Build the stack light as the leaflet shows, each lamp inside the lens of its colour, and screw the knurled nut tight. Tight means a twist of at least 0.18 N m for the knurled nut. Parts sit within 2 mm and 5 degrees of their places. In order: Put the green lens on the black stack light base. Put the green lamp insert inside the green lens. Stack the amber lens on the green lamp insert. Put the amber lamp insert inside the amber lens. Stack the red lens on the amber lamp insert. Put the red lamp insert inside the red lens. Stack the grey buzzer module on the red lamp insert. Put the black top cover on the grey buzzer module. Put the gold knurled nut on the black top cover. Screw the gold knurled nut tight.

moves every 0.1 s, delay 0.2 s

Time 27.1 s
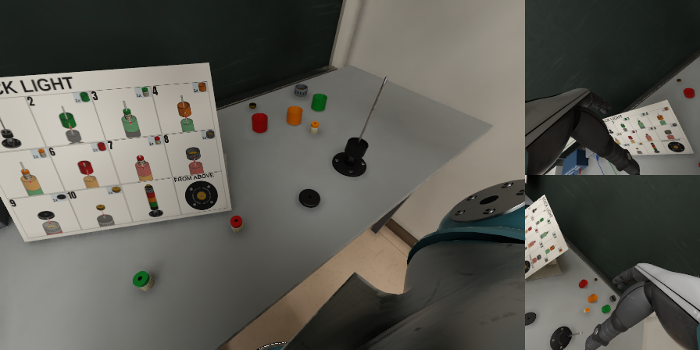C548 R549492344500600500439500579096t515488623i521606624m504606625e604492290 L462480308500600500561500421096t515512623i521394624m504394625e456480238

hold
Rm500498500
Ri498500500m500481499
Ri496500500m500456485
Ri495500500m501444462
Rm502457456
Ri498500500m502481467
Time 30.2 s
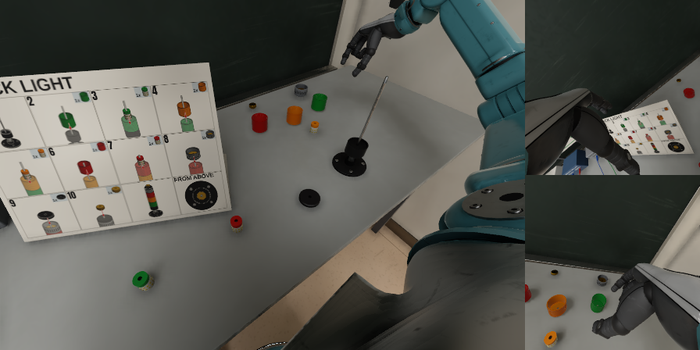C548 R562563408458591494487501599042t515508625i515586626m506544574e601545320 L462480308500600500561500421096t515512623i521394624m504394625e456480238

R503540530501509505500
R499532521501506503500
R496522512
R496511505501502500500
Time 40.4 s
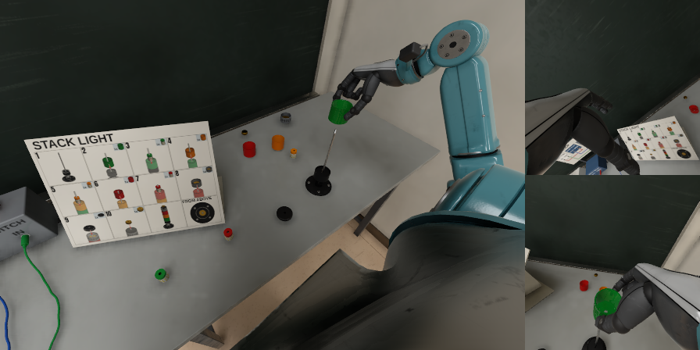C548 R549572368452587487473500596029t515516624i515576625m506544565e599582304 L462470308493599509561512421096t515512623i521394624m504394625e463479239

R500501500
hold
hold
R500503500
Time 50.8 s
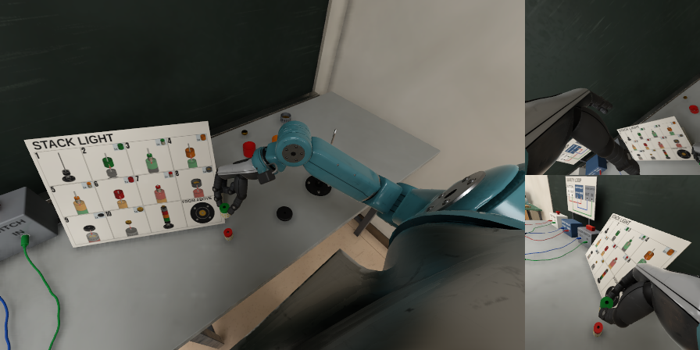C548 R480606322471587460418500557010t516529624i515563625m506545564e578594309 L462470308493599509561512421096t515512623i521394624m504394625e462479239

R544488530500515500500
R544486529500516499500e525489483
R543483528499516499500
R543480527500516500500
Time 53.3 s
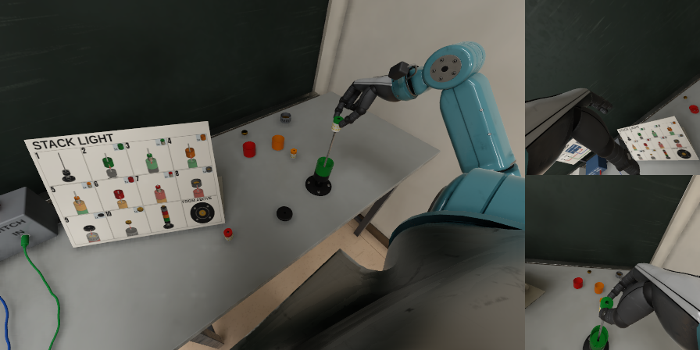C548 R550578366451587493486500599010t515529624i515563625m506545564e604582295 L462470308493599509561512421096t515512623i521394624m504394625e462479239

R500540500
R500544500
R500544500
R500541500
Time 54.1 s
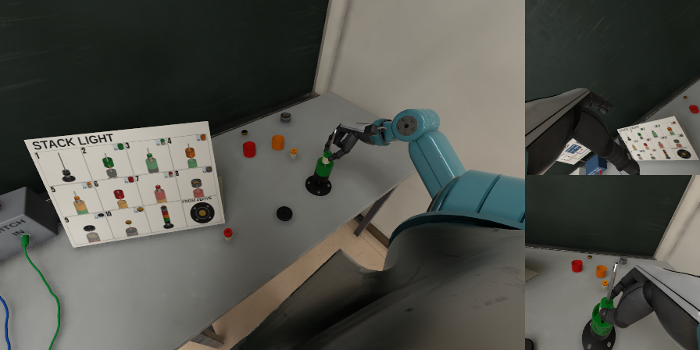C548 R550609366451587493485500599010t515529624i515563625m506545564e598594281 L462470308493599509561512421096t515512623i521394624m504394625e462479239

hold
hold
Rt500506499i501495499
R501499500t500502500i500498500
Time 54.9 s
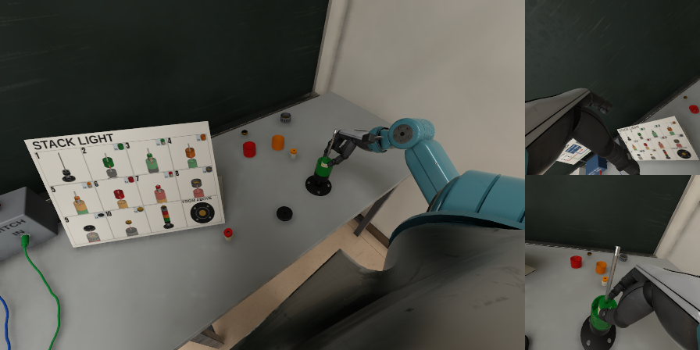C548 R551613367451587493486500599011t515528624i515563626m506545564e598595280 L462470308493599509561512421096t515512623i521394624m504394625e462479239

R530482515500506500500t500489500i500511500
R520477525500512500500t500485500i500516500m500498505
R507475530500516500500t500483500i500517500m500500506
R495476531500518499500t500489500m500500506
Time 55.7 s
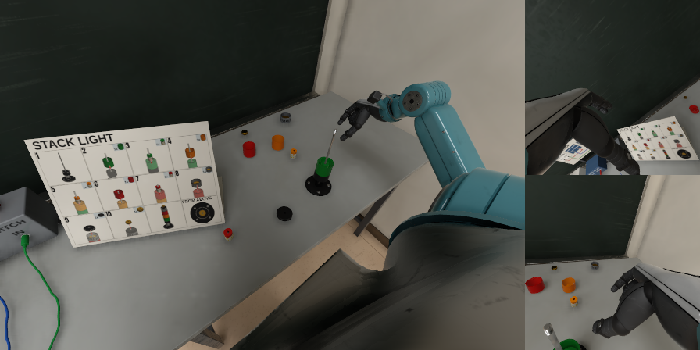C548 R560597385451587509518500598042t515508625i516585626m506544573e600588292 L462470308493599509561512421096t515512623i521394624m504394625e462479239

R461495523500519500500
R461501520500519500500
R465509516501519500500
R468516512501518500500
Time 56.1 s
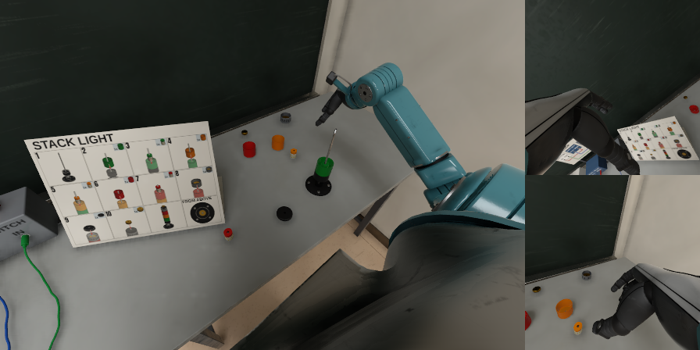C548 R543594397457587523547500588042t515507625i516586626m506543574e591584310 L462470308493599509561512421096t515512623i521394624m504394625e462479239

R472523508500518501500
R475529506500519501500
R478536505501519500500
R481540505501517500500e466515500
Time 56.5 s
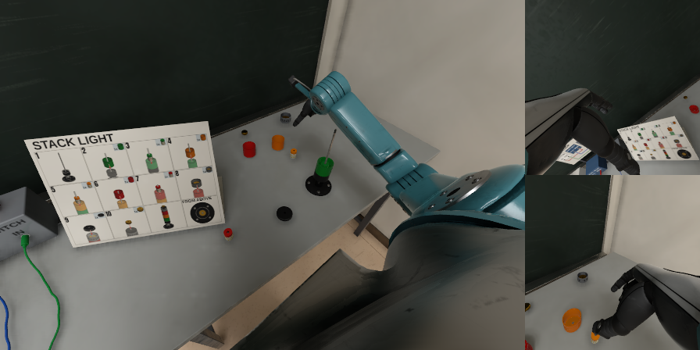C548 R531603402464587534570500572042t515507625i516586626m506543574e576590316 L462470308493599509561512421096t515512623i521394624m504394625e462479239

R484540506500515500500e470512500 Le504501500
R486537508500512500500e472509500
R490528508500507500500
R494517506
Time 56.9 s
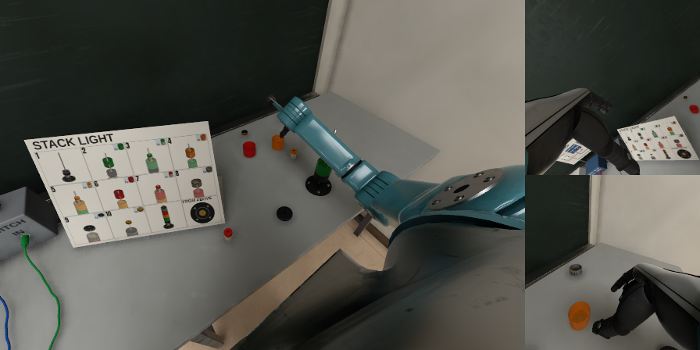C548 R525618404472587541583500556042t515507625i516586626m506543574e565594316 L462470308493599509561512421096t515512623i521394624m504394625e462479239

R497507503
R499502501
hold
hold
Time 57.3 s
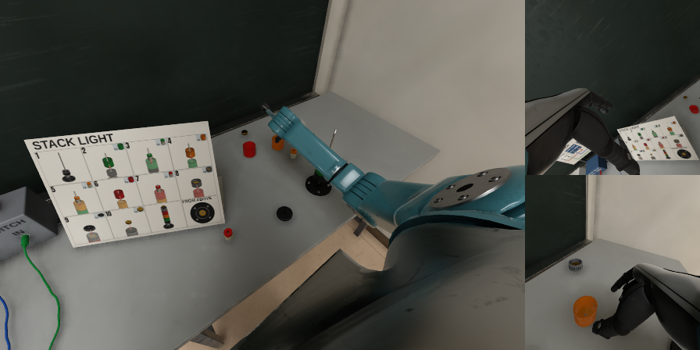C548 R522624407474587542585500552042t515507625i516586626m506543574e559596317 L462470308493599509561512421096t515512623i521394624m504394625e462479239

R499504503
R497509507
R493515511
R491519514
R491520515
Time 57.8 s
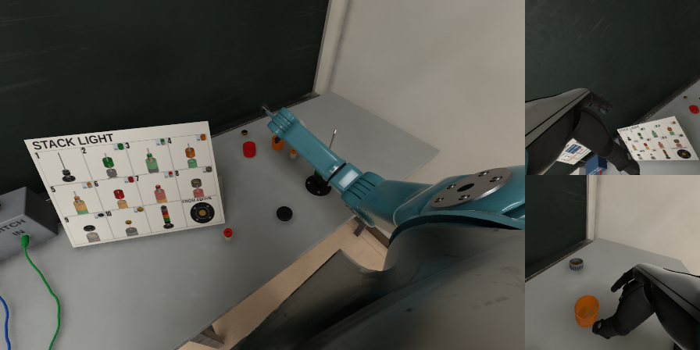C548 R521627409474587542585500552042t515507625i516586626m506543574e556595317 L462470308493599509561512421096t515512623i521394624m504394625e462479239

R492518514
R493514511
R495510507
R497505504
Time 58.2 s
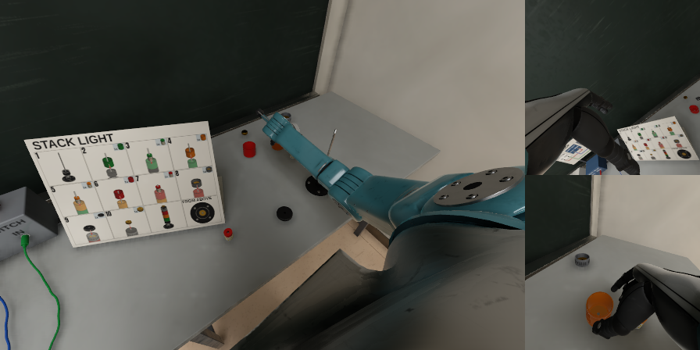C548 R518635415474587542585500553042t515507625i516586626m506543574e549594320 L462470308493599509561512421096t515512623i521394624m504394625e462479239

R499502501
hold
hold
Rt500506500i500496500
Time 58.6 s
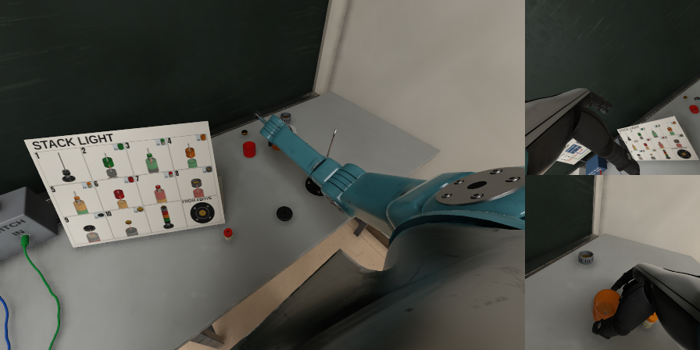C548 R517637416474587542585500553042t515507625i516586626m506543574e547593320 L462470308493599509561512421096t515512623i521394624m504394625e462479239

hold
hold
Rt500504500i499496500
Ri499496500
Rt500503500i500495500
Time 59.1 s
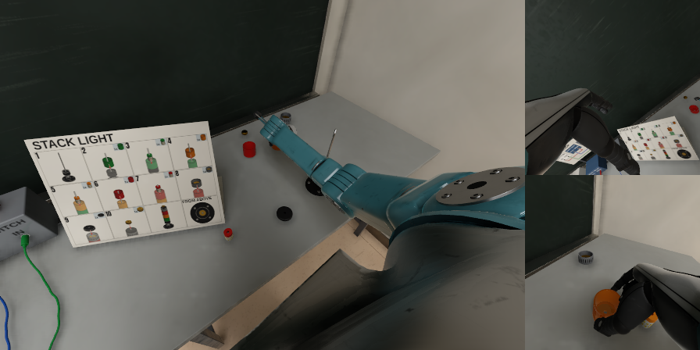C548 R517637416474587542585500553035t515513625i516582626m506543574e547593320 L462470308493599509561512421096t515512623i521394624m504394625e462479239

Rt500503500i500495500
Rt500504500i500494500
Rt500501500i500498500
Rt501504499i501495499m500500499
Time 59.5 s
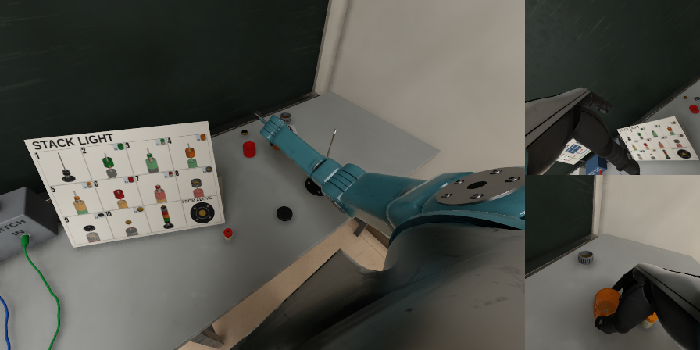C548 R517637416474587542585500552030t515515625i515577626m506543574e547593320 L462470308493599509561512421096t515512623i521394624m504394625e462479239

Rt501507499i501494499m500500497
Rt501508499i501492499
Rm500500497
Rm500500497
R500496500m500500497
R500490500
R500479496500498499500m500500497
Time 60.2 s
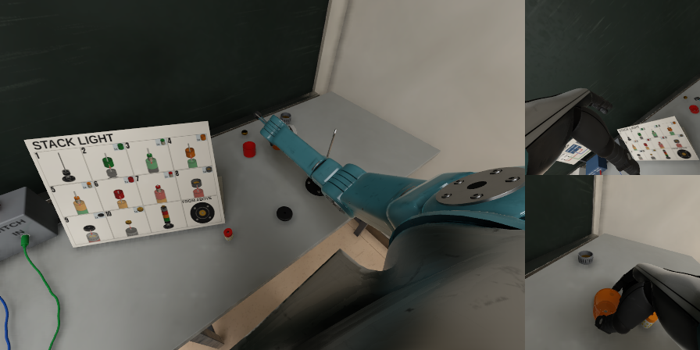C548 R517637416474587542585500552029t515516624i515576626m507544570e547593320 L462470308493599509561512421096t515512623i521394624m504394625e462479239

R500467490500493499500e521500499
R502459483500488500500e533500496
R503458477500483500500m500501498
R505459472500480500500
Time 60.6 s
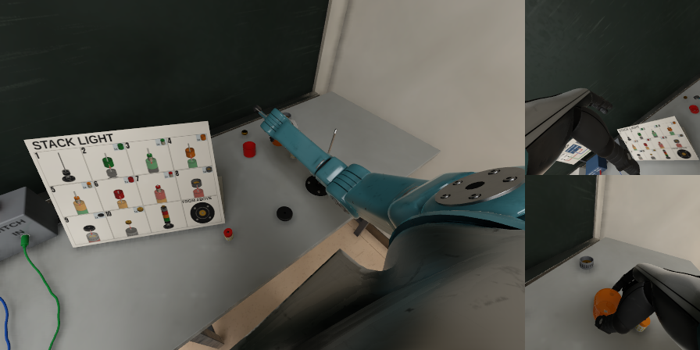C548 R517628414473587541583499556029t515516624i515576626m507544567e552593320 L462470308493599509561512421096t515512623i521394624m504394625e463479239

R508460470499480500500
R512461469499480500500
R515461468499479500500e547484491
R519461467499479500500e549479489
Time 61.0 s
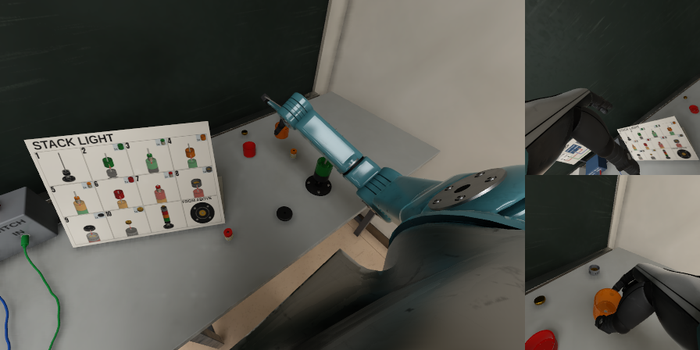C548 R518611403463587533565499576029t515516624i515576626m507545565e569592317 L462470308493599509561512421096t515512623i521394624m504394625e462479239

R522460467499480500500 Le506501500
R524461467500480501500
R527462469500479500500
R530462470499479500500
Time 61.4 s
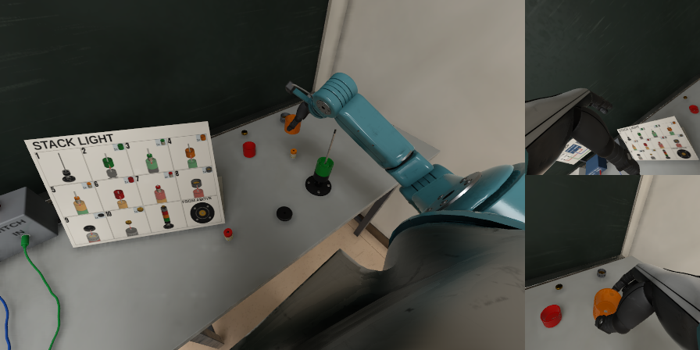C548 R527592386454587519537499593029t515516624i515576626m507545565e592583310 L462470308493599509561511421096t515512623i521394624m504394625e463479239

R533463472499480500500
R534470474499480500500
R533478477499481500500
R526489483500486500500
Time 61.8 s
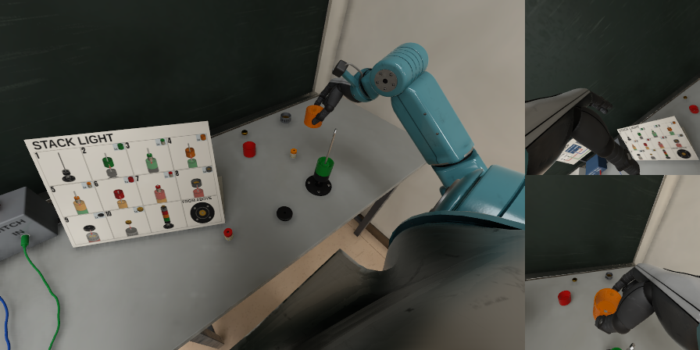C548 R538578375451587507512499599029t515516624i515576626m507545565e599581304 L462470308493599509561512421096t515512623i521394624m504394625e463479239

R516502490500492500500
R507507496499496500500
R503505499
hold
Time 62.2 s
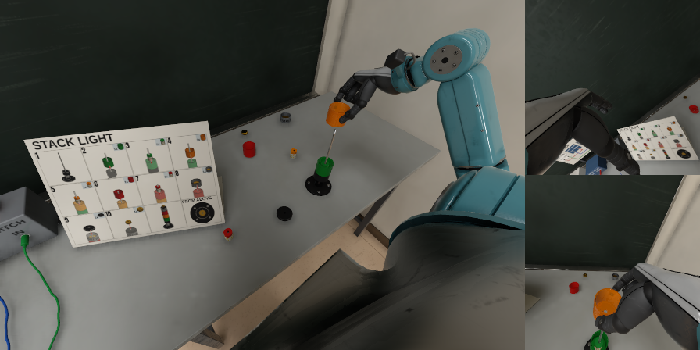C548 R548573367450587497492499600029t515516624i515576626m507545565e601583299 L462470308493599509561512421096t515512623i521394624m504394625e463479239

hold
hold
R500504499
R500508498
R500511499
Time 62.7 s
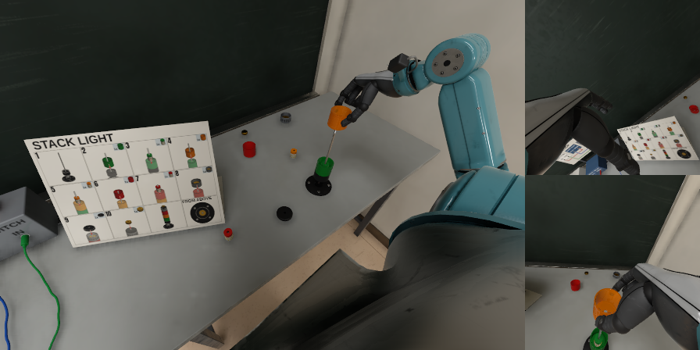C548 R549575366451587495490500600029t515516624i515576626m507545565e601584298 L462470308493599509561512421096t515512623i521394624m504394625e463479239

R500514500
R500523501499500500500
R500533502497500500500
R500540503496500500500
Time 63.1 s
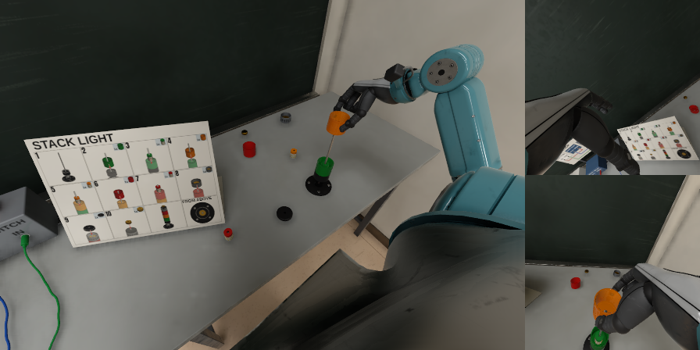C548 R549580366451587495490500600029t515516624i515576626m507545565e600587294 L462470308493599509561512421096t515512623i521394624m504394625e463479239

R500544503496500499500
R500543502496500499500
R500539502
R500529502498501500500
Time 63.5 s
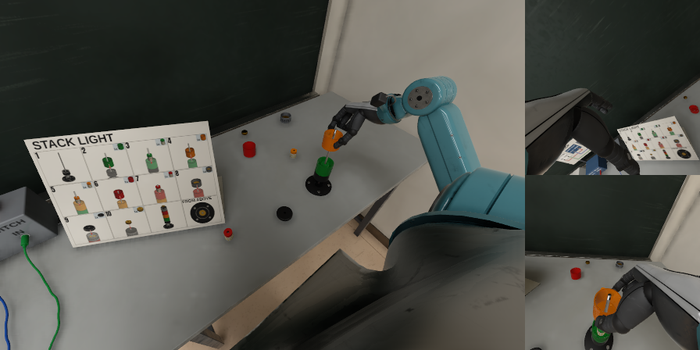C548 R549595367451587490490505599029t516515624i515575626m507545565e598591290 L462470308493599509561512421096t515512623i521394624m504394625e463479239

R500518501500501500500
R500509500503500500500
R500505498505500500500
R501503498506500500500
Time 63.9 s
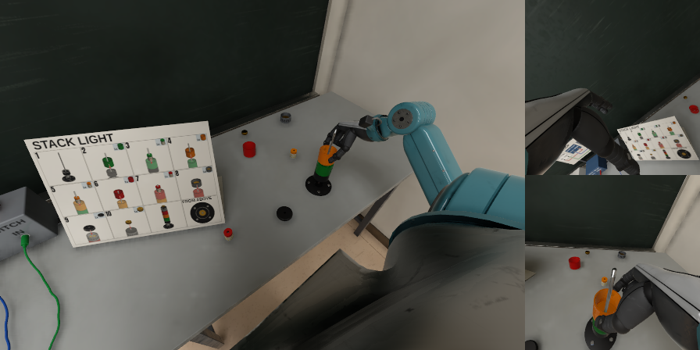C548 R549608367451586488491508599030t516515624i515575626m507545565e596595286 L462470308493599509561512421096t515512623i521394624m504394625e463479239

R501503498505500500500
R500502499503500500500
hold
hold
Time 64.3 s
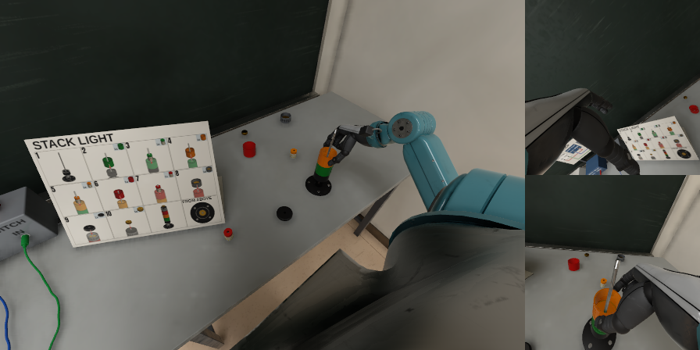C548 R549609367451587495491501600030t516515624i515574626m507545565e595597282 L462470308493599509561512421096t515512623i521394624m504394625e463479239

R500501500t499504500i500497500
R500501500500500501500t499500500i500500501
Rt500499500i500501500
R501500500t500498500i500502500
R505499500t500498500i500502499
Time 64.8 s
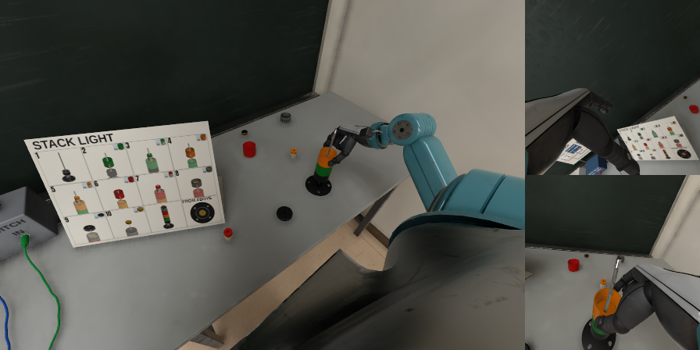C548 R549609367450587496490500600031t516514624i515576626m507545565e594597281 L462470308493599509561512421096t515512623i521394624m504394625e463479239

R512498501t500497500i500503500
R524495502t500492500i500509500m500499504
R532492506t500495500i500509500m500500506
R529494517500498500500m500500506
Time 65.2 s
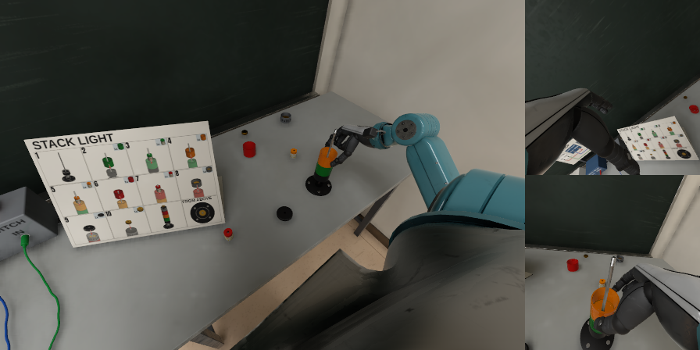C548 R553609367450587496490500600035t516511624i515578626m507545565e596596280 L462470308493599509561512421096t515512623i521394624m504394625e463479239

R518499530500496500500m500500505
R501506540500494500500m500499504
R487511545500492499500t499500500
R479514546500491499500
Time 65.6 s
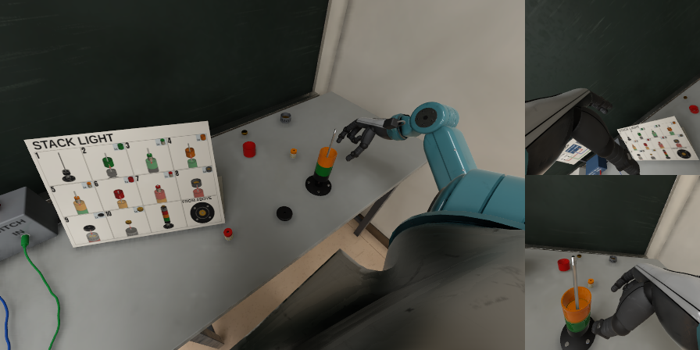C548 R563607374450586494488500599043t516507624i515586626m507544571e598592286 L462470308493599509561512421096t515512623i521394624m504394625e463479239

R476515545500491500500
R474516544501492500500
R473517541501494500500
R472521531501496500500
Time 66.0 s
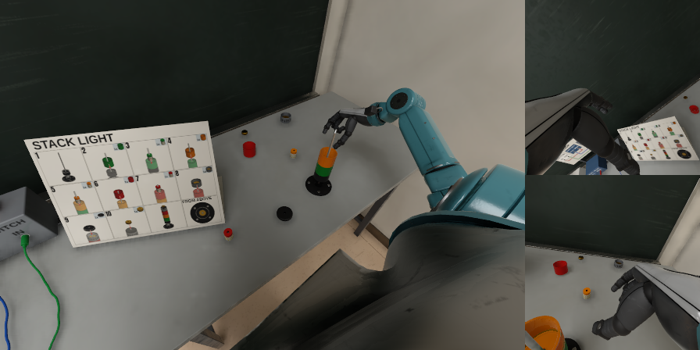C548 R556613392451586486474501597043t515507624i515586626m507543574e593586306 L462470308493599509561512421096t515512623i521394624m504394625e463479239

R473523520501497499500
R479519509
R487512502
R494507499
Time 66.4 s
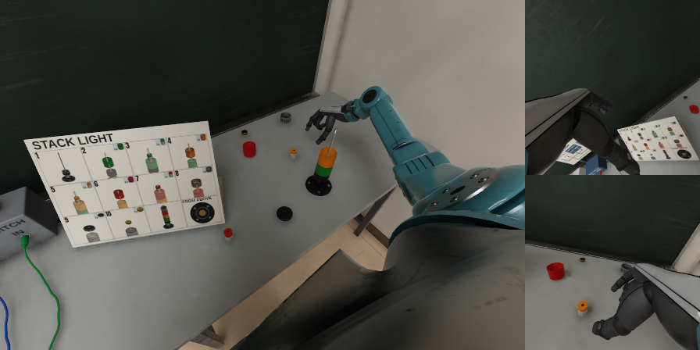C548 R545621405453586483467501594043t515507624i515586626m507543574e580582320 L462470308493599509561512421096t515512623i521394624m504394625e463479239

hold
hold
R499500500
hold
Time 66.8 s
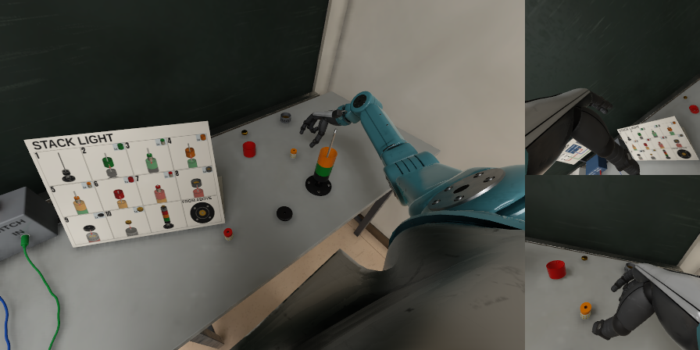C548 R542625406453587484467500594043t515507624i515586626m507543574e578584321 L462470308493599509561512421096t515512623i521394624m504394625e463479239

hold
R497504499t500505500i500495500
R493508498t500510500i500489500
R487514496500500501500t500511500i500489500
R483519495t500510500i500490500
R483520494t500503500
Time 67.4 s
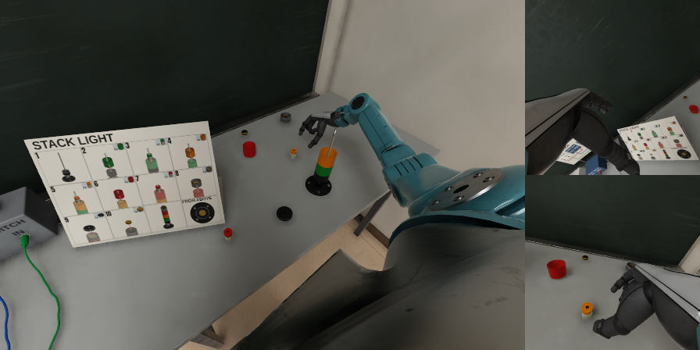C548 R540626406453587484467500594037t515511625i515582626m507543574e577585320 L462470308493599509561512421096t515512623i521394624m504394625e463479239

R485518494t500502500
R488514495t501503500
R491511497t500503499i500496499
R495506499t500502500i500499500
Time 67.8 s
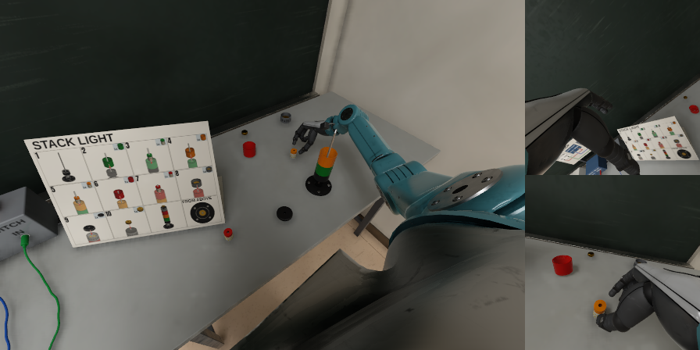C548 R533634403452586484467500594024t515519625i515572626m507543574e574589318 L462470308493599509561512421096t515512623i521394624m504394625e463479239

Rt500501500
R500500500i500502500
hold
Rt500503500i500497500
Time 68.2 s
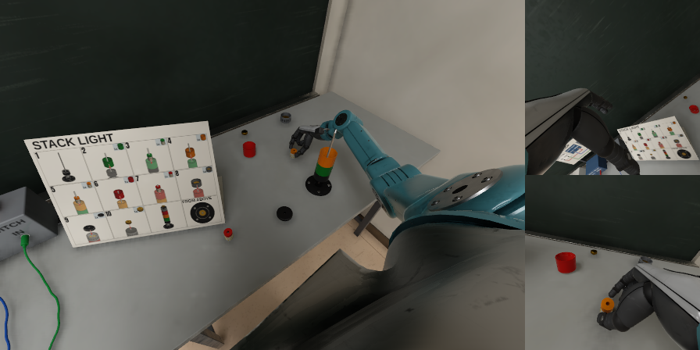C548 R531637403452586484467500594021t515522624i515572625m507543574e572590318 L462470308493599509561512421096t515512623i521394624m504394625e463479239

Rt500505500i500496500
Rt500505500
Rt500505500i500495500
Rt500504500
Rt500504500i500495500
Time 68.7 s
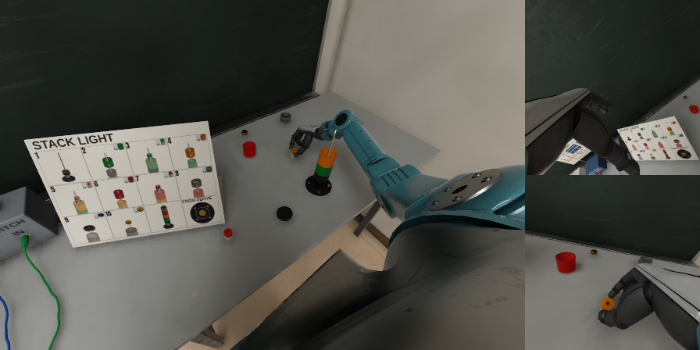C548 R531637403452586484467500594015t515526624i516568625m507543574e572590318 L462470308493599509561512421096t515512623i521394624m504394625e463479239

Rt500504500i500495500
Rt500501500i500499500
Rt500504499i500495499m500500499
Rt500506498i501494498m500500497
Rt500508498i501492498
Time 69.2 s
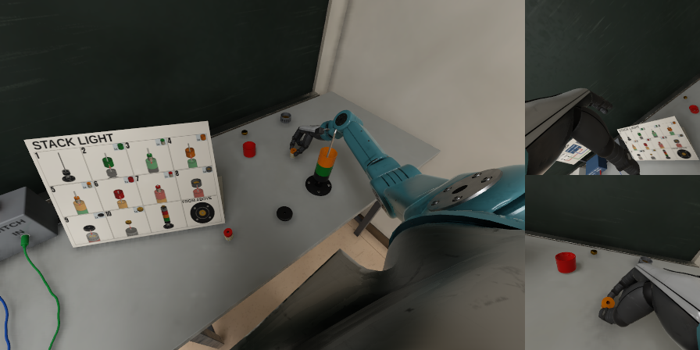C548 R531637403452586484467500594010t515529625i515565626m507543574e572590318 L462470308493599509561512421096t515512623i521394624m504394625e463479239

Rm500500497
R500499500m500500497
R500494500m500500497
R501486500m500500497
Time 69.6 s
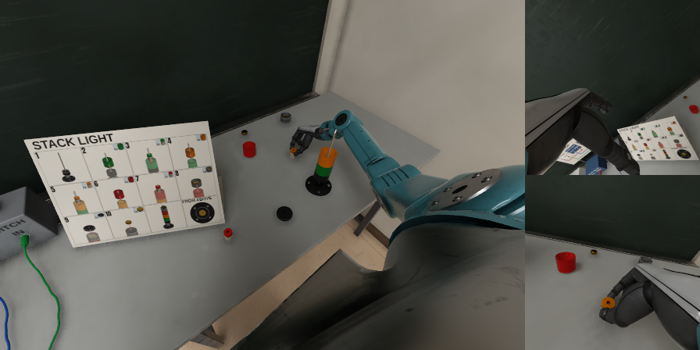C548 R531637403452586484467500594009t515530624i516564626m507543570e572590318 L462470308493599509561512421096t515512623i521394624m504394625e463479239

R506474501500499500500
R512463502500498500500m500500497
R518456498500497500500
R521453492500497500500
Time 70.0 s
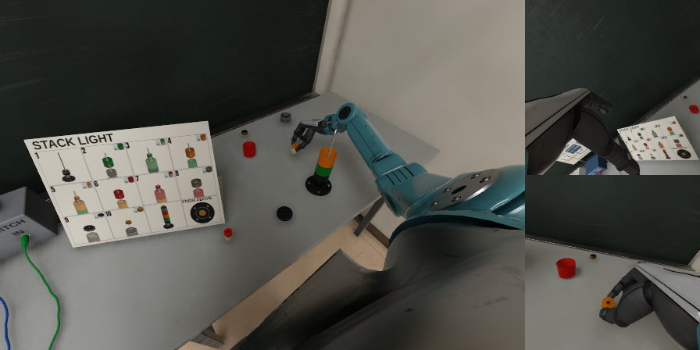C548 R532629403453586483466500594009t515530624i515564626m507543567e575589318 L462470308493599509561512421096t515512623i521394624m504394625e463479239

R520452485500497500500t501507498m500501499
R517452481499497500500
R514453477499497500500
R512454474
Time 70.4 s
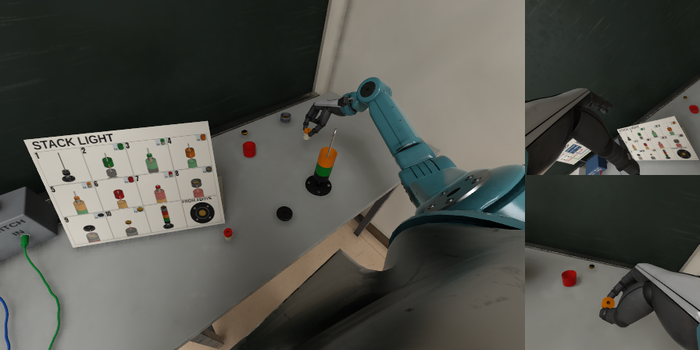C548 R541609399454587482463499593009t515530624i515564626m507544565e584583317 L462470308493599509561512421096t515512623i521394624m504394625e463479239

R511455471
R510457468499499501500
R509459465
R507461463
